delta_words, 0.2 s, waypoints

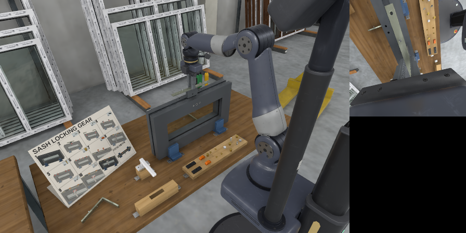R 53 532 1018, 0 100 -1, 60 -1 -80, 15. Base. Camera 1629, -3 57 82, 100 6 0

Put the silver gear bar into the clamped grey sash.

R right 5 down 4 away 15 tipaway 0 close 15
